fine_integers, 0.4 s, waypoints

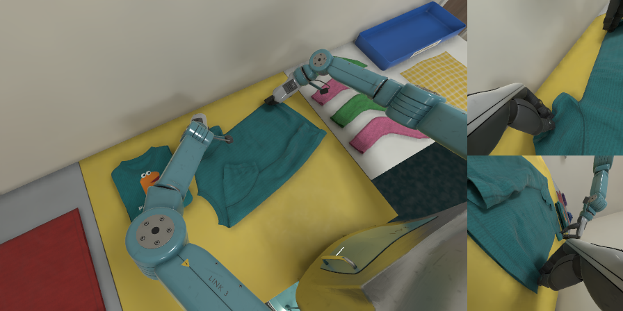R 662 -116 15, 42 14 -90, -19 98 7, 0, tips 11 40 125, 17 53 126, 5 47 123. L 655 173 17, 2 -1 -100, -97 26 -2, 0, tips 15 -38 125, 22 -49 125, 4 -48 125. Base. Camera 281 262 722, 33 -19 -92, -48 -88 0
66243,-11606,1499,-2349,26798,1518,0,1119,3969,12471,1678,5327,12608,461,4719,12326,65481,17278,1683,-19075,24851,-297,0,1464,-3829,12520,2185,-4886,12522,404,-4768,12520,0,0,0

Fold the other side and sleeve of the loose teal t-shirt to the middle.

65888,-11630,2650,-2412,26648,1545,0,1621,5372,11971,1983,4132,12209,462,4719,12426,64714,17149,3617,-19114,24449,-733,0,1689,-6155,11625,1967,-3386,11876,453,-4151,12205,8,6,-1
